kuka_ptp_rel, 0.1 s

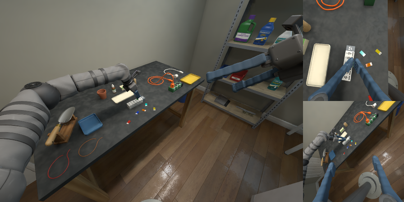R joints 83 67 -35 130 -108 106 24, 420 -213 1255, 47 49 -73, 27 -87 -41, 124. L joints 89 31 -94 74 107 -73 16, 718 144 951, 33 -23 -92, -73 -68 -10, 0. Camera 104 5 1435, 76 5 -65, 6 -100 0

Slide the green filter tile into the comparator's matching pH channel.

L: PTP_REL {A1 -0.40, A2 -0.53, A3 0.45, A4 -2.01, A5 1.64, A6 -0.67, A7 -1.36}
L: GRIP(0.0)
